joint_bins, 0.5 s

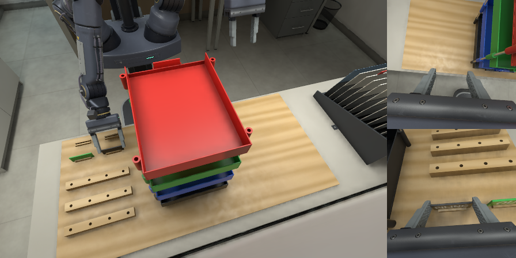R joints -33 67 -45 108 -16 -28 36, 591 -175 42, 71 -1 -71, -1 -100 0, 79. L joints 5 7 -2 91 -18 55 -4, 505 343 352, 42 0 -91, 1 -100 0, 60. Torso joints 587. Base. Camera 1012 9 749, -50 17 -85, 29 96 3

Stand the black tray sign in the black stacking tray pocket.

121 111 126 135 123 137 126 174 128 128 128 128 128 128 128 138 128 128 128 128
